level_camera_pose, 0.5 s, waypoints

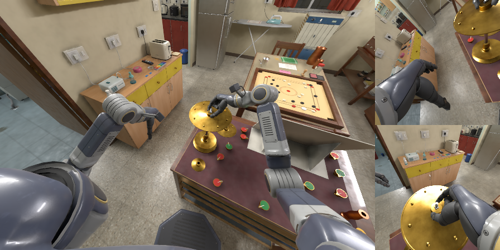R 113 422 440, -55 83 -12, -23 -1 97, 15, tips 14 27 124, 15 69 125, 7 45 63, -10 43 56, -22 42 51. L -152 448 372, 0 100 0, -21 0 -98, 96, tips 15 12 123, 21 -106 124, 4 -106 125, -13 -107 122, -28 -104 102. Base. Head 12 49. Camera 1529, 0 76 65, 100 0 0
R528605360445583488477499597015t500500500i500500500m500500500r500500500l500500500 L462612343500600500479500402096t500500500i500500500m500500500r500500500l500500500 B500500500 E500500

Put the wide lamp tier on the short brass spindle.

R528628360445583487477500597000t505527491i504472490l501500500
